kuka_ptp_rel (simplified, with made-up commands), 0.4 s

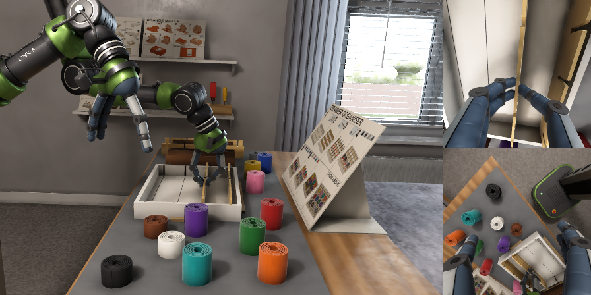R joints -3 -10 134 -24 -91 -149, 416 -247 243, 0 0 -100, -82 58 0, 126, tips 0 -75 146, 12 74 147, -12 74 147. L joints -22 16 74 -14 -59 -155, 577 40 64, -10 1 -99, 99 -1 -10, 0, tips 0 9 145, 12 -8 147, -12 -8 147. Torso joints 738. Base. Camera 607 -985 415, 1 97 -24, 100 0 4

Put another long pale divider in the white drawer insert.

L: PTP_REL {A1 -0.01, A2 -0.03, A3 0.07, A4 -0.01, A5 -0.03, A6 0.00}
L: GRIP(8.9)
L: SET_thumb({thumb_x 0.0, thumb_y 6.6, thumb_z 1.4})
L: SET_index({index_x 0.0, index_y -6.5, index_z 1.3})
L: SET_middle({middle_x 0.0, middle_y -6.5, middle_z 1.3})
